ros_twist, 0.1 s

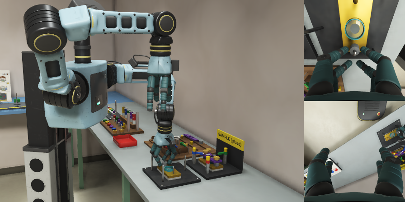R 389 -272 381, 0 0 -100, 0 100 0, 112, tips 19 -66 131, 19 66 131, -19 66 131, -19 -66 131. L 355 101 48, -5 9 -99, -85 -53 0, 26, tips 19 21 131, 19 -21 132, -19 -13 129, -19 13 129. Base. Camera 509 -1156 566, -16 97 -20, 99 16 1

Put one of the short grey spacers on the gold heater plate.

right_twist: {linear: {x: 0.000, y: 0.000, z: 0.000}, angular: {x: 0.00, y: 0.00, z: 0.00}}
right_gripper: {position: 0.112}
right_thumb: {thumb_x: 0.000, thumb_y: 0.000, thumb_z: 0.000}
right_index: {index_x: 0.000, index_y: 0.000, index_z: 0.000}
right_middle: {middle_x: 0.000, middle_y: 0.000, middle_z: 0.000}
right_ring: {ring_x: 0.000, ring_y: 0.000, ring_z: 0.000}
left_twist: {linear: {x: 0.002, y: 0.004, z: 0.078}, angular: {x: 0.00, y: 0.00, z: 0.00}}
left_gripper: {position: 0.026}
left_thumb: {thumb_x: 0.000, thumb_y: 0.000, thumb_z: 0.000}
left_index: {index_x: 0.000, index_y: 0.000, index_z: 0.000}
left_middle: {middle_x: 0.000, middle_y: 0.000, middle_z: 0.000}
left_ring: {ring_x: 0.000, ring_y: 0.000, ring_z: 0.000}
cmd_vel: {linear: {x: 0.000, y: 0.000}, angular: {z: 0.00}}
